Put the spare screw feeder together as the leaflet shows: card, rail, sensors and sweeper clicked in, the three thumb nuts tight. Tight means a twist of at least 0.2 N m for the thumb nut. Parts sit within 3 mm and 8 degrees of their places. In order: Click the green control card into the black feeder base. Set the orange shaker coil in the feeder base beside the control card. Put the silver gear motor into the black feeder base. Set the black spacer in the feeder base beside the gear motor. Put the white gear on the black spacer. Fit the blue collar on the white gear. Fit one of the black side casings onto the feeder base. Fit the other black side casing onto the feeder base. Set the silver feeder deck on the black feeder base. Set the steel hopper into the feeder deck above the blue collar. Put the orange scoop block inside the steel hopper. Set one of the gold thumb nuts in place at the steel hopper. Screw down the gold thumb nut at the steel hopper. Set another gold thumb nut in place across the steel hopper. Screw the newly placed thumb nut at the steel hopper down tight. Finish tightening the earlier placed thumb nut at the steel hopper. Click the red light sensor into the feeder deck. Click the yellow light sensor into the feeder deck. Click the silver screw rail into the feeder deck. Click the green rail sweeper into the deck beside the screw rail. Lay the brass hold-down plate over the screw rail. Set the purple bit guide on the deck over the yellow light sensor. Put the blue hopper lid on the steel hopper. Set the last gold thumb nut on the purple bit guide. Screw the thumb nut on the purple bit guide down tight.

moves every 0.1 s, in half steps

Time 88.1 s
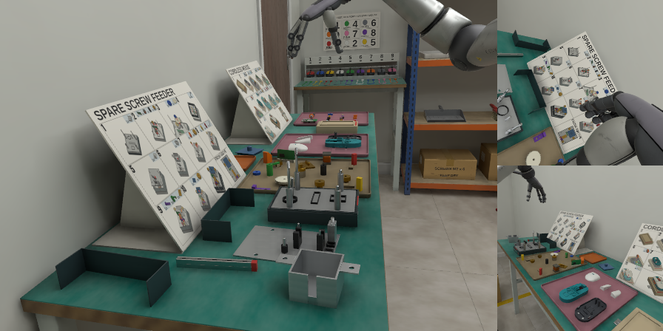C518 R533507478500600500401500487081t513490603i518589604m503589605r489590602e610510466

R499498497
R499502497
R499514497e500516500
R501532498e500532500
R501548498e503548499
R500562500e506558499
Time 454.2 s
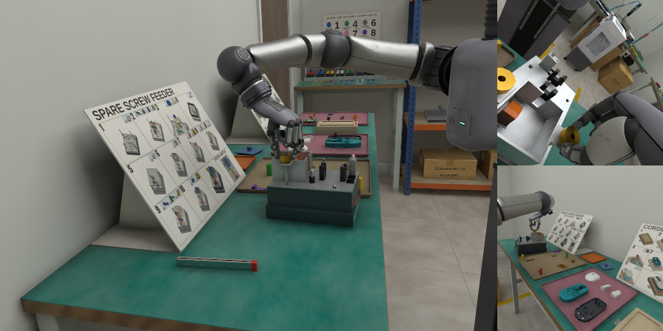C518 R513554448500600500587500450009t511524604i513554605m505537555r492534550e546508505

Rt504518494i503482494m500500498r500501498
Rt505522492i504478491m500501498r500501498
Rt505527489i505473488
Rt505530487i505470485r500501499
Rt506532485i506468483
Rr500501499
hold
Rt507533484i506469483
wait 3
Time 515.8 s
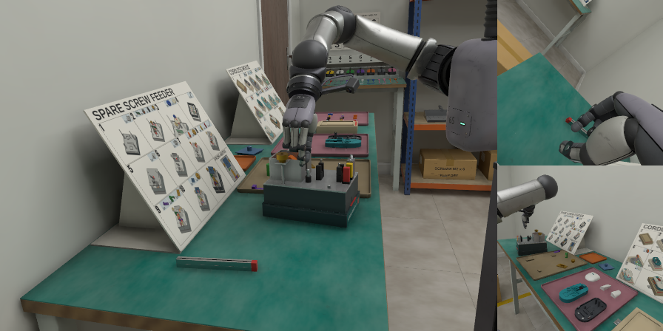C518 R519552429499600493465493406007t513525605i513554605m506536562r492534555e553496523

R478502472507450500500
R476502471507450500500
R474502467506448502500
R469502464506448502500
R468502461506452502500
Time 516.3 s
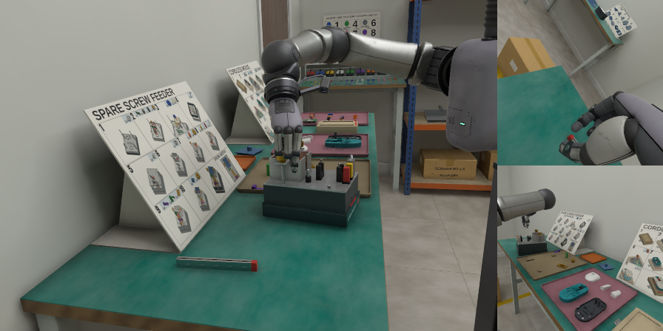C518 R514552424500600498496498400007t513525605i513554605m506536562r492534555e547507512

R476502471504466500500
R487500483502480501500
R497498493
hold
hold
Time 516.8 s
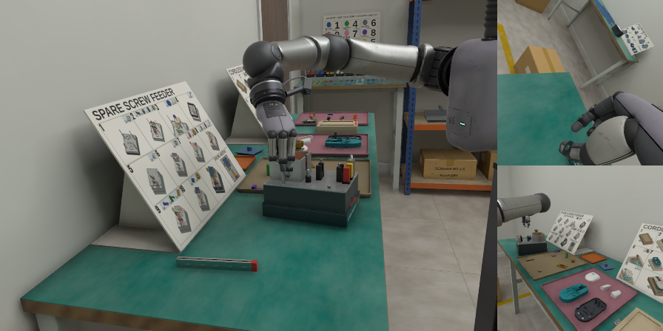C518 R510553420500600500516500401007t513525605i513554605m506536562r492534555e545510504

hold
B500503498
B502512491
B504524482
B507536473
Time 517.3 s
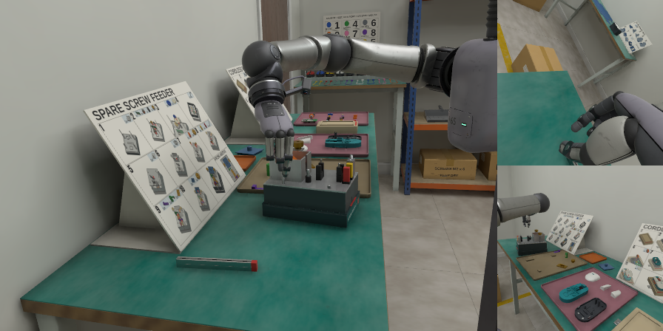C518 R509552420500600500514500401007t513525605i513554605m506536562r492534555e546510501

B509546465
B511554459
B512559455
B513562452
B513562452
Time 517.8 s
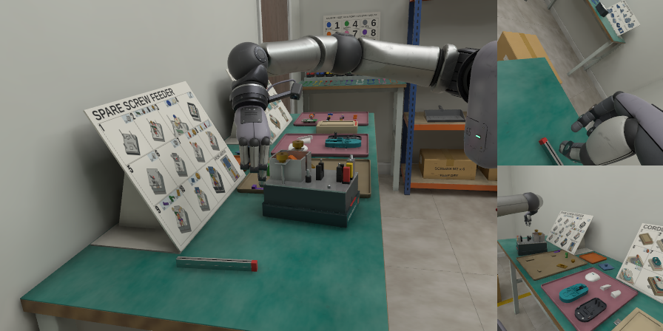C518 R498553409500600500497500400007t513525605i513554605m506536562r492534555e548510485

B512559455
B511554459
B509546464
B507536472
B505524481
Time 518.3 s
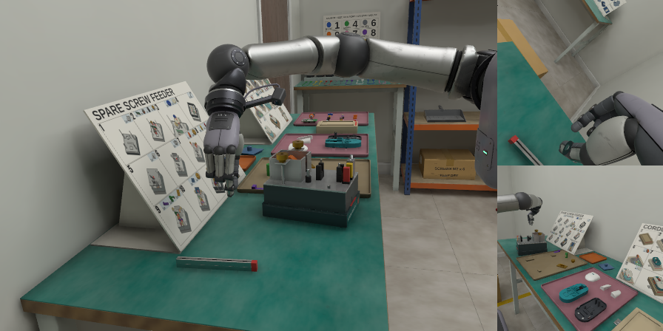C518 R487553402500600500483500401007t513525605i513554605m506536562r492534555e548510470

B502512491
hold
hold
hold
hold
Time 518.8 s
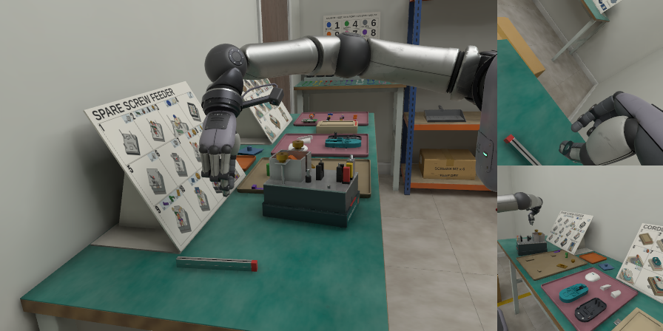C518 R486553402500600500481500402007t513525605i513554605m506536562r492534555e548510468

hold
hold
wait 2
Rt500495501i500507502m499500506
Rt499483502i499519502m499504520
Rt500471500i505529500m497529538
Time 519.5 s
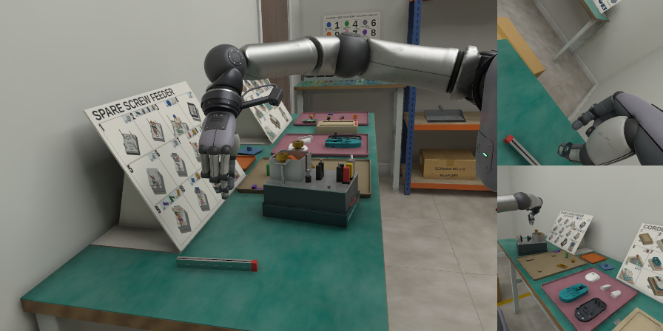C518 R486553401500600500481500402016t512520606i513561607m505536570r492534555e547510468

Rt500470498i505526498m499549536
Rt501479497i505518497m499543522
Ri504508498m503530505
Rt500496499
hold
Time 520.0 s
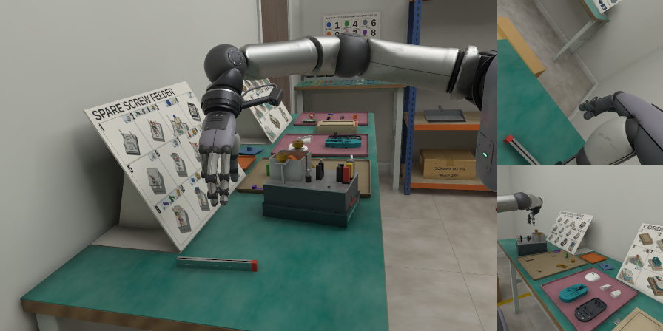C518 R486553401500600500481500402081t513490604i519589604m504587606r492534555e547510468

R501504498
R501518498
R501540498t500505501i500494501m500495500
R502562501t500511501i500488501m500489500
R502576501t500513501i500487501m500489500
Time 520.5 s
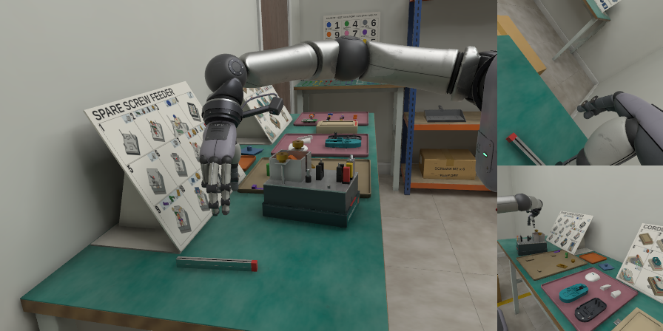C518 R486558402500600500481500402076t513495604i520582606m505584605r492534555e547512469

R502582501t500512500i500489500m500489500
R500578500t500511500i500490500m500488500
R500568500t500512500i500490500m500488500
R501552498t500513500i500489500m500488500
R501530498t500511500i500490500m500489500
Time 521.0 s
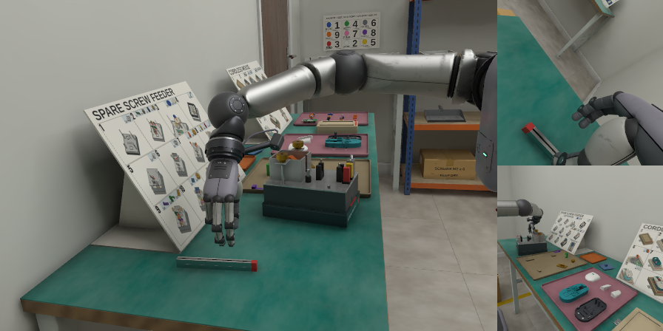C518 R486573402500600500481500402040t513513605i520565606m505566606r492534555e546519469

Rt500503499i500498499m500498499
R503504499t500499500i500497500m500499500
Rt500499500i500498500m500499500
Rt500504500i500495500m500496500r500500499
Rt500504500i500498500r500500501
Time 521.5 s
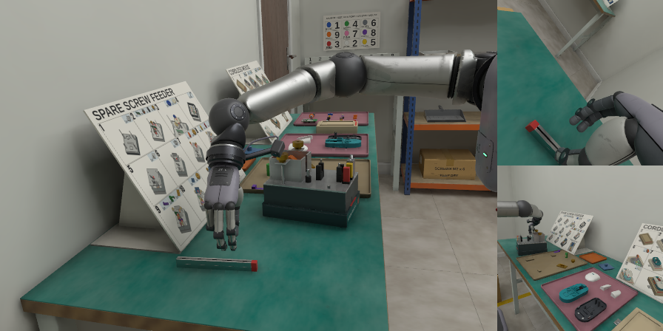C518 R486575402500600500481500402029t513517604i520558606m505560605r492534555e546520469

Rt500504499i500498499r500501500
R501508498t500501500i500501500r500500501
R500522500e497520498
R500536500
R500540500
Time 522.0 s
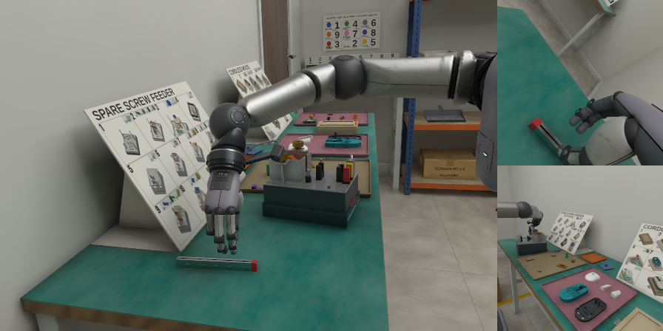C518 R486577402500600500481500402025t513520604i520558605m505558605r492534556e546522469

R500538500
R501532498
R501526498
R501520498
R500516500500502500500
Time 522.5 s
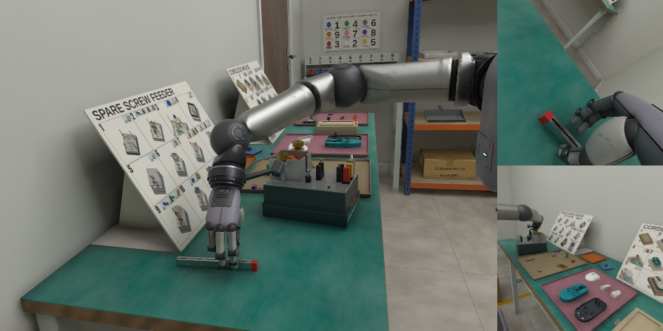C518 R486584402500600500481500402025t513520604i520558605m505558605r492534556e546525468

R500512500
R501508498
hold
R501500498
Rt500501500i500498500m500499500
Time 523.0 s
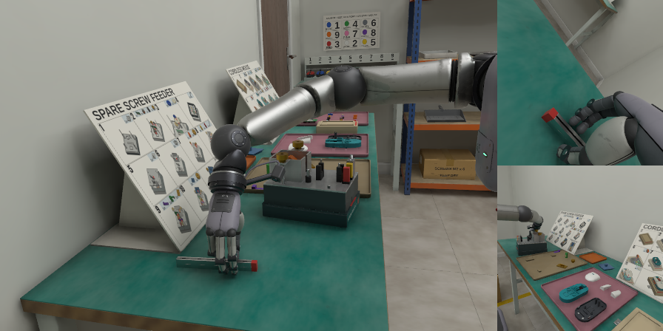C518 R486586402500600500481500402025t513520604i520558605m505558605r492534556e546526468

Rt500505500i500495500m500495500
Ri500494500
Rt500504500i500494500m501495500
Rt500504500i500494500m501495500
Rt500504500i500494500m500495500
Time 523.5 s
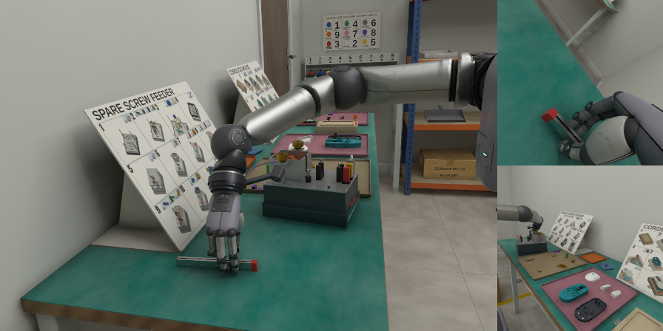C518 R486586402500600500481500402012t513526604i520550606m506551605r492534556e546526468

Rt499504500i500494500m500495500
Rt499504500i500495500m500495500
Rt500499500i500499499m500495500
Rt500505499i499496499m500498499
Rt501512496i498493497m499496497r500500498
Rt502519493i498491497m499494496
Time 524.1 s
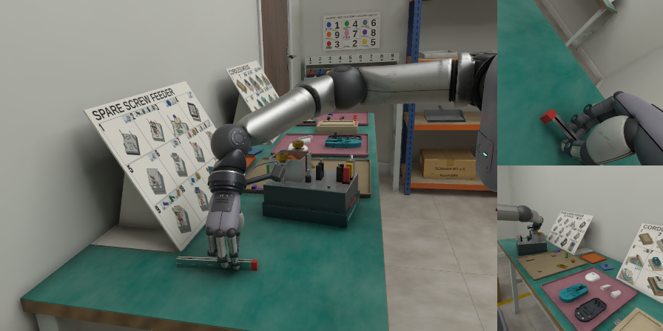C518 R486586402500600500481500402007t513528605i520546606m505547605r492534555e546526468

Ri498491496r500500497
Rt502518493i498490496m500493496
Rr500500498
Rr500500498
Rm499493497r500500498
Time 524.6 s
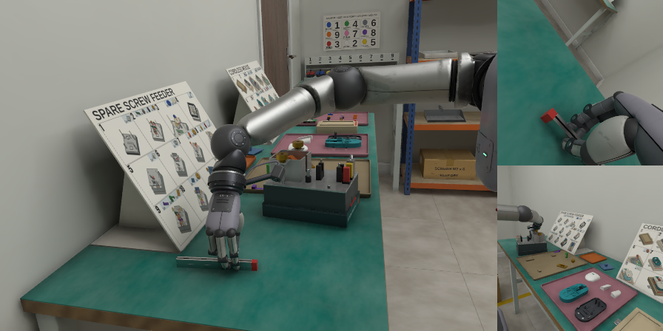C518 R486586402500600500481500402005t513529604i521546606m506547605r492534552e546526468

R501494498
R503484499r500500498
R506470502
R514456511501502503500
R527446524t502517494m499492496r500501498
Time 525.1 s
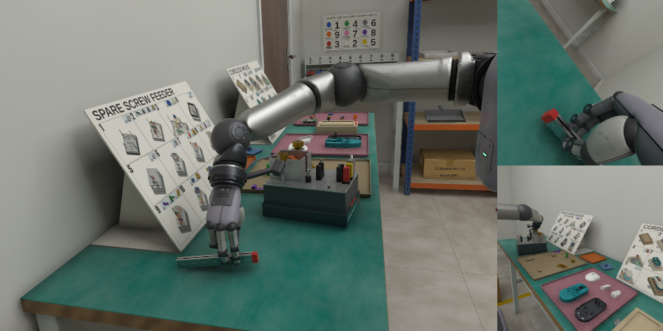C518 R486583403500600500480500402005t512529604i521546606m505548606r492534549e546524469

R543434541501504503500e535456569
R559428556501508503500
R574422570500510504500
R583422578501512506500r500501499
R590422583501512506500
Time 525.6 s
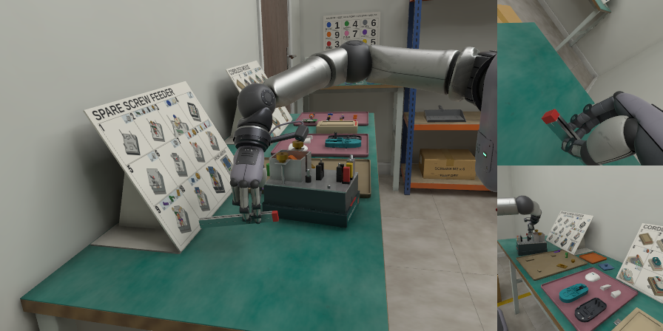C518 R496570413497600500476499403005t512529604i521546606m505548606r492535548e556513486

R592422584501512506500
R592420584501514506500e611462586
R590422585501514506500e619478582
R589422584503514507500
R589424584503514507500
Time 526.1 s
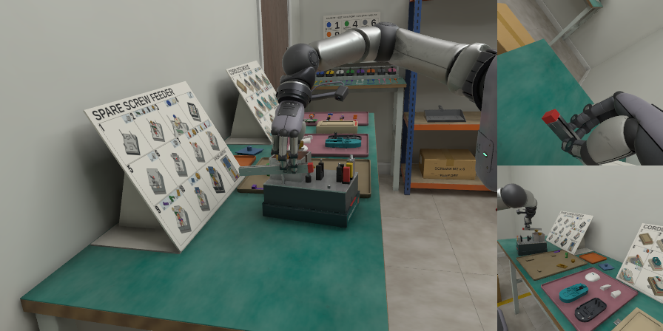C518 R515553432492600501466499406005t512529604i521546606m505548606r492536547e579505504

R590426585501512506500
R587438583502512504500
R578464575502508504500
R565494562503506502500
R544520542502504501500
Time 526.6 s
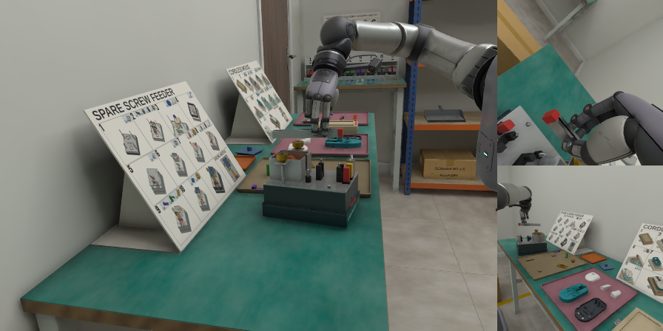C518 R532543448488599503459498409005t512529604i521546606m505548606r492536547e603509513

R526534523t504517493m500491495
R512538510500502500500
R505532503
R503526499
R501518498
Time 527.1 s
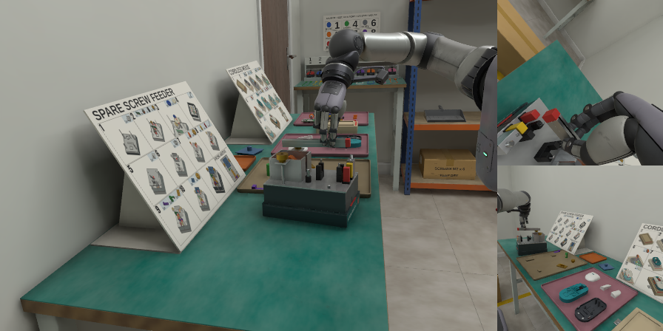C518 R535550451488599503458498409005t513529604i521546606m506547605r492536547e608513514

hold
R499504497
hold
hold
hold
R501498498502502501500
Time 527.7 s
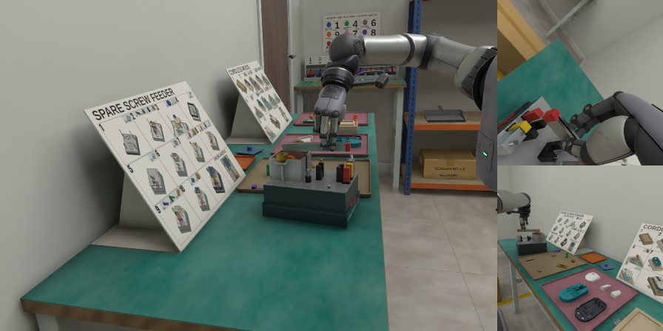C518 R535552451488599503458498409005t513529604i521546606m506547605r492536547e608513514

R501500498498504503500
R501500498497508505500
R501502498495510508500
R501504498496510507500
R501506498497506505500
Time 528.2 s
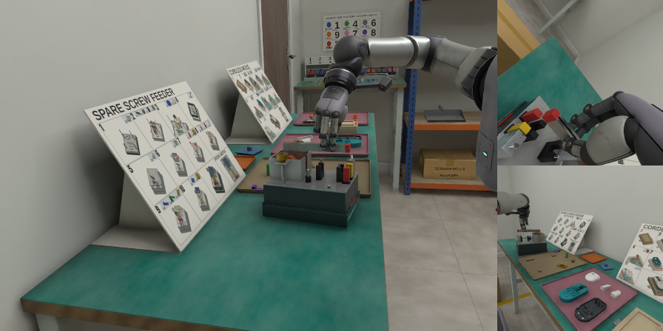C518 R535552451485599502453495412005t513529604i521546606m506547605r492536547e611515514

R502510497
R499512497
R499514497
R499514497
R501514498
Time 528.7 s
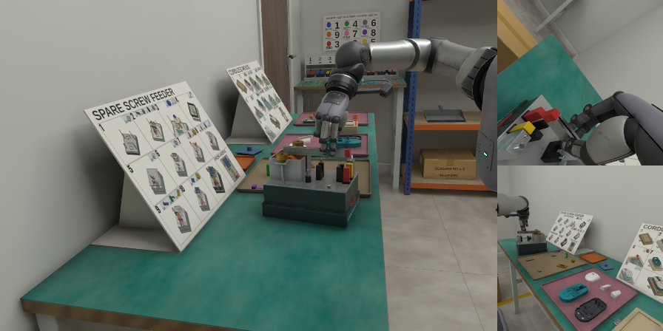C518 R535554451484599501452493412005t513529604i521546606m506547605r492536547e611516514

R501514498
R501514498
R499514497
R499512497
R500508500
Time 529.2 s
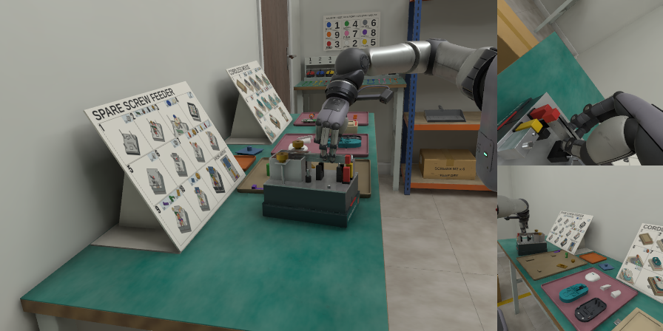C518 R535558451484599501452493412005t513529604i521546606m506547605r492536547e612517515

R502506501
R500504500
R499502497
R499502494
R497502493
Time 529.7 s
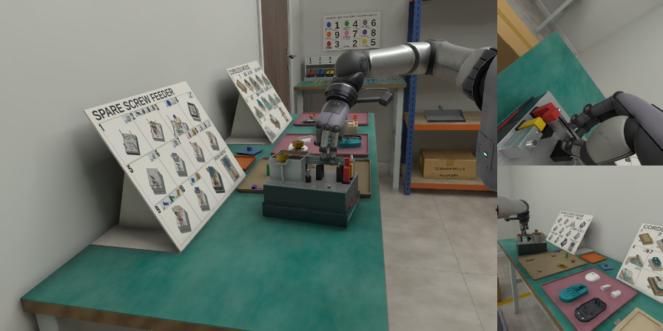C518 R535559451484599501452493412005t513529604i521546606m506547605r492536547e612517515

R500502496
R501502498
R502502501
R502502501
R500504500
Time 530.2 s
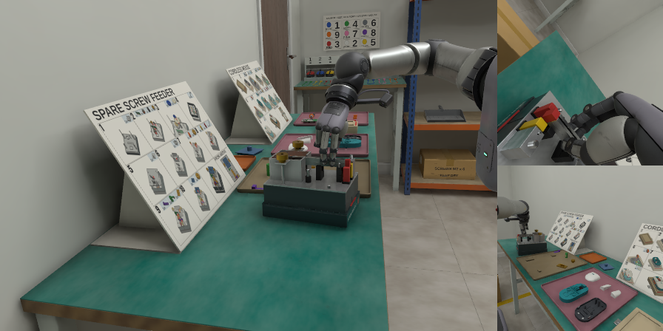C518 R535560451484599501452493412005t513529604i521546606m506547605r492536547e612517515

R501504498
R499506497
R499508497
R499510497
R501512498
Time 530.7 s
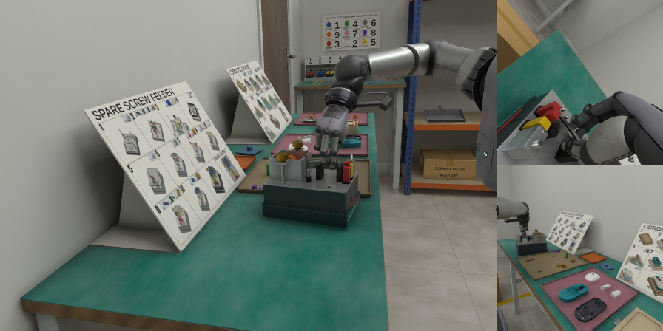C518 R535561451484599501452493412005t513529604i521546606m506547605r492536547e611517515

R501512498
R501512498
R501512498
R499510497
hold
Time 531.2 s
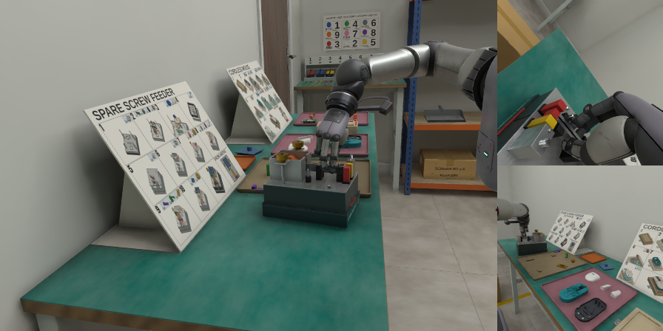C518 R535563451483599501452493412005t513529604i521546606m506547605r492536547e612518515

hold
R500504500t504517494m499491495
R500500500
R500498500
R501496498
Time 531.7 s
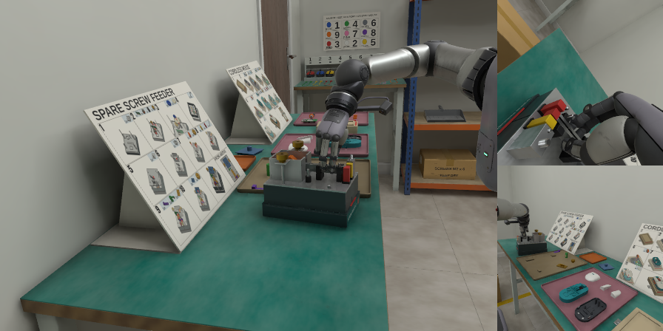C518 R535563451484599501452493412005t513529604i521546606m505547605r492536547e611518515

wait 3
Rt502508498i499495499m500496498
Rt500499500i500501500m500501500
Rt500498500i500502500m500502500
Rt500497500i500503500m500503500
Rt500497500i500504500m500503500
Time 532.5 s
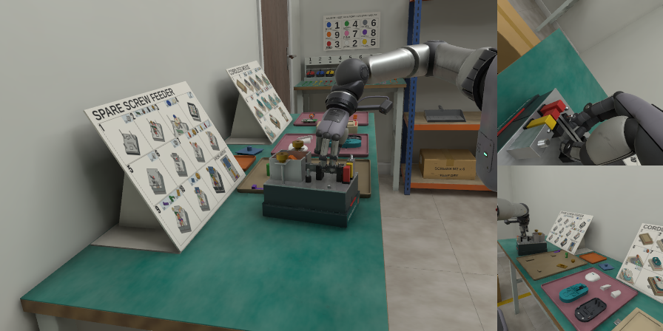C518 R535563451484599501452494412011t513526604i521549606m506550605r492536547e611518515

Rt500496500i500507500m500505500r500499502
Rt500498500i499506499r500499504
R498500499r500500505
Rr500499505
Rr500499504
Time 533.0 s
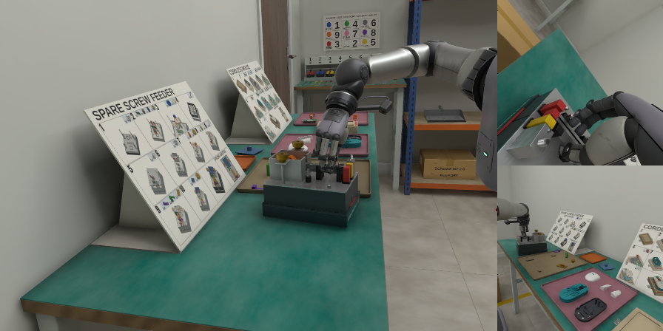C518 R535563451484599501452493412019t513523604i520555605m506554605r492534553e611518515

R501488498r500499503
R501472498500502500500r500500502
R498452503500506500500
R493434512501514498500
R483428534499522497500
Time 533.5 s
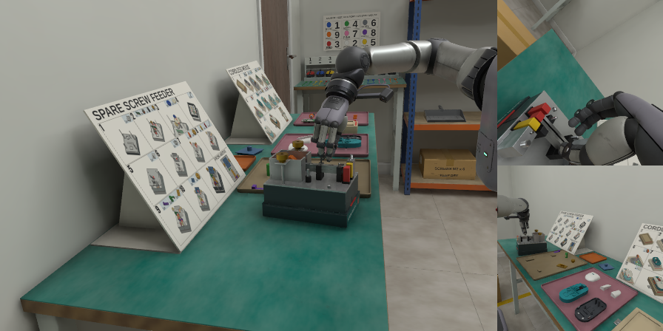C518 R535555453484599502448494415019t513523604i520555605m506554605r492534555e612517514

R469430564500532496500
R460446586499540494500
R454468599499544494500
R453486601497546493500
R453498601497548493500
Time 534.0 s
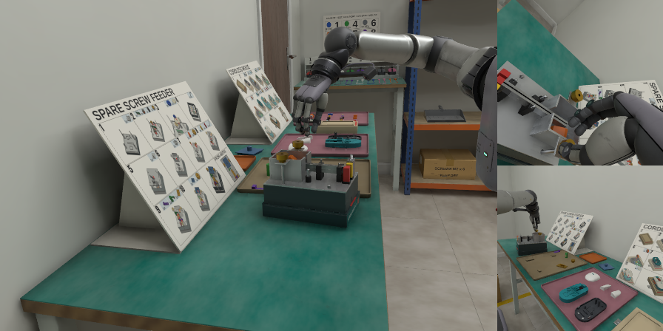C518 R527547470489599504427495432019t513523604i520555605m506554605r492534555e614516514

R455502597497548493500
R456504595499548494500
R458504594499548494500e490504501
R458504594498548496500
R458506594496548495500
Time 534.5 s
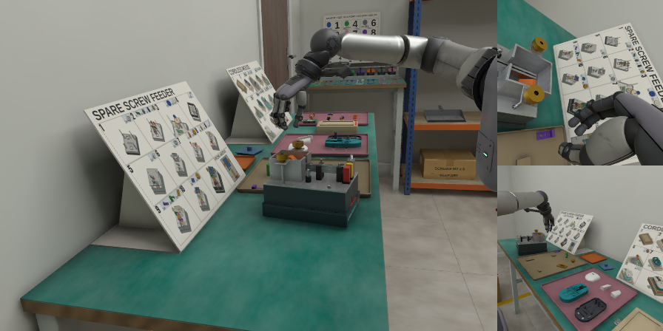C518 R518548490495600505408497461019t513523604i520555605m506554605r492534555e613516514

R455506594496548495500
R454518596495548497500
R455534597497548498500
R462556587497544498500
R469578572497542498500
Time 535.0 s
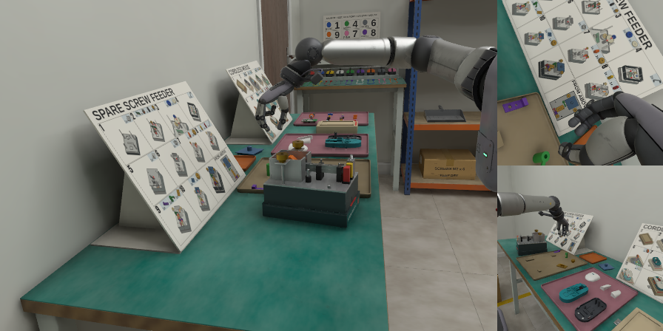C518 R510553508499600502401499489019t513523604i520555605m506554605r492534555e607515514

R478588550497534498500
R485586531498526499500
R493572515500516500500
R497558505
R500540500500504500500
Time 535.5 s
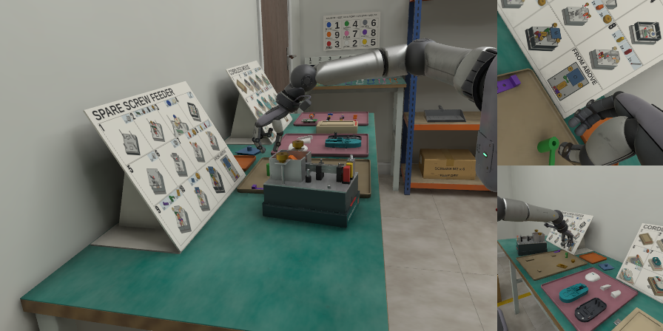C518 R507569515500600500400500507019t513523604i520555605m506554605r492534555e604517514

hold
R501508498
R501502498
hold
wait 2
Rt500496501i500506502m499497498
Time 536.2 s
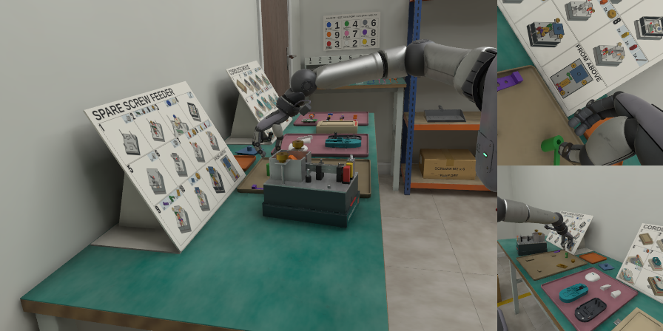C518 R507572515500600500400500508019t513523604i520555605m506554605r492534555e604517514

Rt500485502i498517502m499486487
Rt500474501i496526501m499481470
Rt500471498i494527497m500486466
Rt500479497m500497474
Ri496508497m501501486
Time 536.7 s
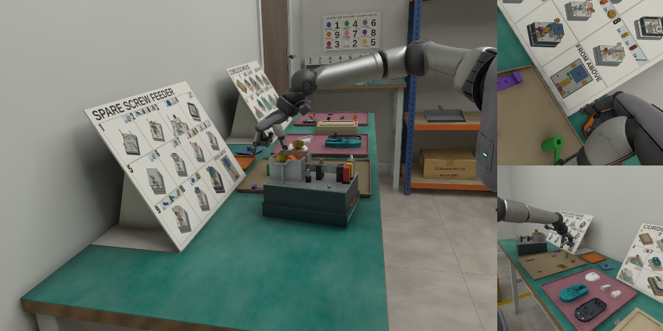C518 R507572515500600500400500508057t513492604i514586605m505536567r492534555e604517514

hold
Ri499503499m501500497
R501500498t500505501i500495500
R501504498t500513501i500488501m500500499
R500510500t500515501i500487501
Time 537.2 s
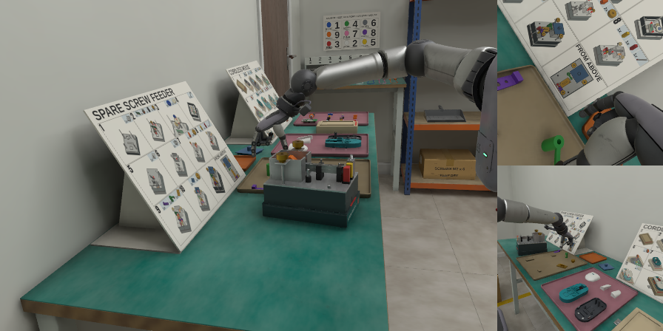C518 R507573515500600500400500508047t513498605i513578606m505537563r492534555e604517514

R498516499t500512500i500488500
R498522499t500511500i500489500
R498526499t500512500i500490500
R498528499t500503500i500499500
R498526499500498500500t500507499i500495499m500500498r500500498
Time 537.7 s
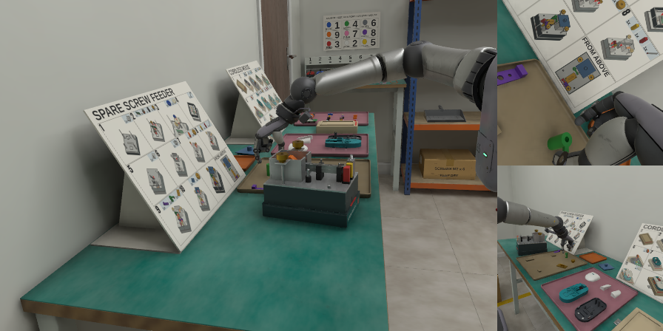C518 R507577515500600500400500508026t513513605i513565606m505537563r492534555e603518514

R498522499t500502500i500496500m500499500r500500501
R500516500t500503500m500500501r500500501
R500512500m500500501
Rt500507499i500494499m500500498r500500499
Rt500502500i500497500m500500499r500499500
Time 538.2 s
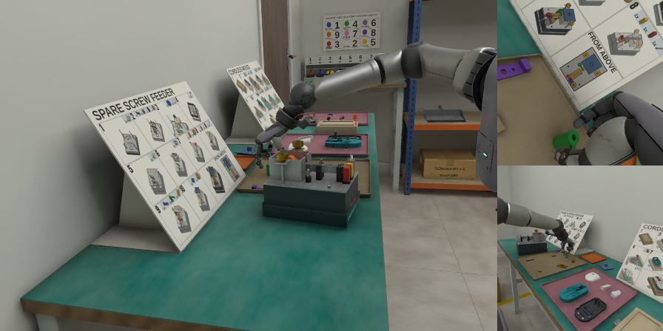C518 R506581516500600500400500507017t513518604i513559605m505536561r492534555e602518514

R501500498i500501500m500500501r500499500
Rt500503500i500496500m500500501r500500501
hold
Rt500504500
Rt500504500i500495500
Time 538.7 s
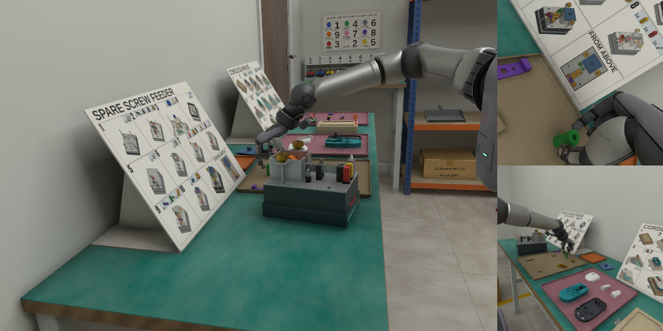C518 R506581516500600500400500507011t513522604i513555605m505536562r492534556e602519514

Rt500504500i500496500
Ri500496500
Rt499504500i500495500
Ri500495500
Rt500502499i500497499r500500499
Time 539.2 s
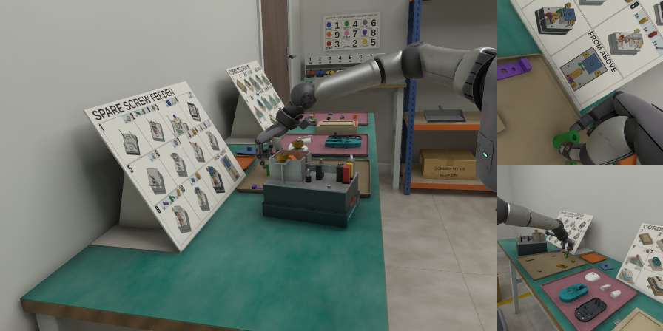C518 R506581516500600500400500507006t512525605i513551606m505536562r492534556e602519514

Rt501505499i501495498m500500498r500500498
Rm500500497r500500497
Rt501508498i501493498
Rm500500497r500500498
Rm500500497r500500498
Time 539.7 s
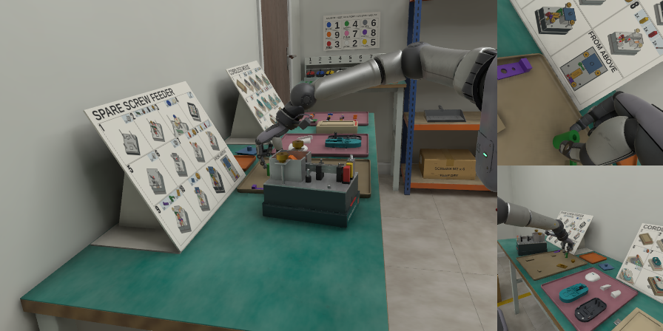C518 R506581516500600500400500507005t513526604i513550605m505536559r492534553e602519514

Rr500500498
Rm500500498r500500498
Ri501492498m500501498r500501498
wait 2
R499490497
R499478497
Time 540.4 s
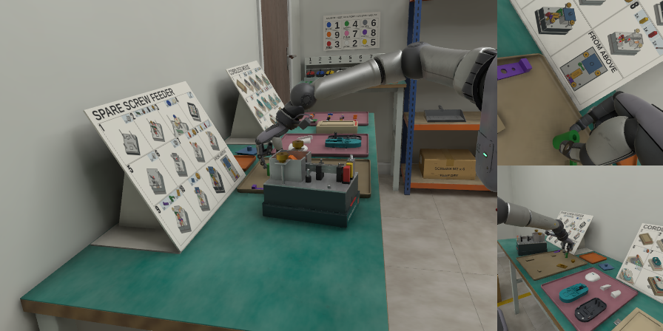C518 R506581516500600500400500507006t513526604i513550606m505538555r492535550e602518514

R499462497e513500501
R502446497500498500500
R503426492500494500500
R504404486502490501500
R507388474502484501500
